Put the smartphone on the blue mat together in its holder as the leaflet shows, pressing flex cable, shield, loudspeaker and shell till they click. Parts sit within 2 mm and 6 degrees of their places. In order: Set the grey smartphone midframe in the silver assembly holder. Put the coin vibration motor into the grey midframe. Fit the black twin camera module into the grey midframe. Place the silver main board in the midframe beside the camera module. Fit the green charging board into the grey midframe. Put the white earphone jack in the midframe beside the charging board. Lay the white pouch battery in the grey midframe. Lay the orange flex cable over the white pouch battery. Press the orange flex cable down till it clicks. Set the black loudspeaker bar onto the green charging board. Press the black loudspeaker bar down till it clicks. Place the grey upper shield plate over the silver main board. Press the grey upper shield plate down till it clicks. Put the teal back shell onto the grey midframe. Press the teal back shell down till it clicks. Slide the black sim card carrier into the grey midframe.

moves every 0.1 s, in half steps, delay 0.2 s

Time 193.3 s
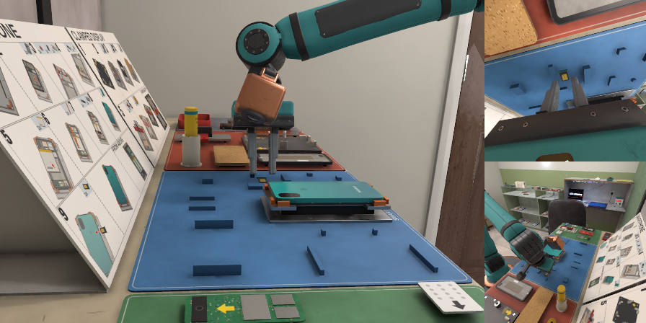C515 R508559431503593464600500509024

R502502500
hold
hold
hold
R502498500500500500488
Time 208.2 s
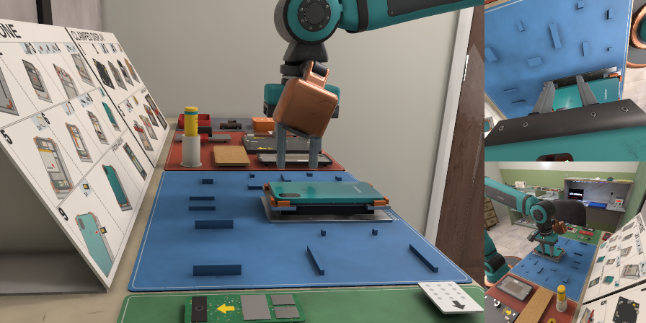C515 R520547412500600500600500509044

R502432500500500500526
R502462500
hold
hold
hold
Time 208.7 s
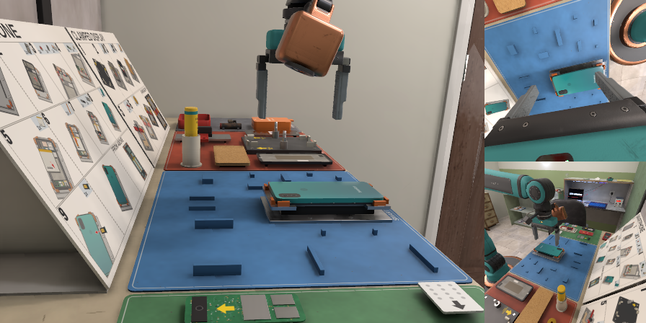C515 R520529412500600500600500509110

hold
hold
hold
hold
hold
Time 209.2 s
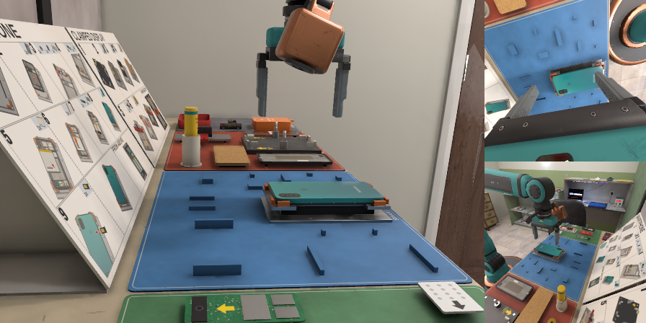C515 R520528412500600500600500509110

hold
hold
hold
hold
hold
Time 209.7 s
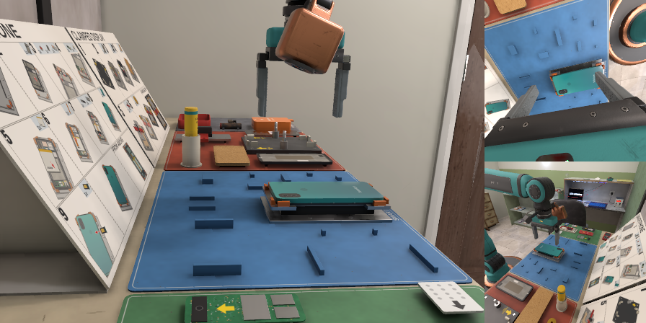C515 R520528412500600500600500509110

done
